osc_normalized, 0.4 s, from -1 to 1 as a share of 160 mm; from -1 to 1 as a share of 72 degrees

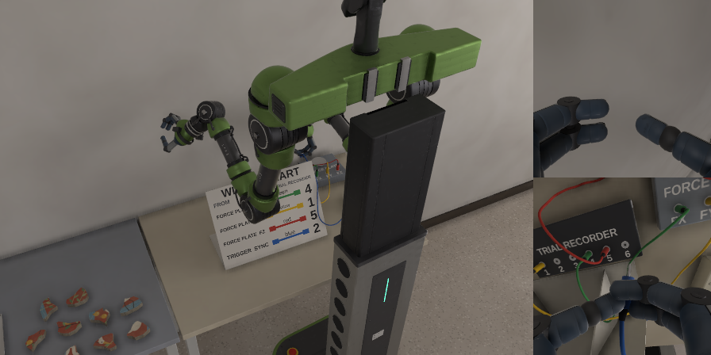R 504 -109 211, -11 13 -99, -26 -96 -10, 0, tips 0 -6 129, 12 -1 127, -12 12 132. L 622 388 432, 83 43 -35, -55 55 -63, 22, tips 0 20 129, 12 -19 131, -12 -19 130. Base. Camera -890 757 1487, 68 -35 -65, -48 -88 -3

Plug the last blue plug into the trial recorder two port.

[0.056, 0.542, -0.083, 0.157, 0.168, -0.040, 1.00, 0.000, 0.000, 0.000, 0.000, 0.000, 0.000, 0.000, 0.000, 0.000, 0.000, 0.000, 0.000, 0.000, 0.000, 0.000, 0.65, 0.000, 0.000, 0.000, 0.000, 0.000, 0.000, 0.000, 0.000, 0.000, 0.000, 0.000, 0.000]
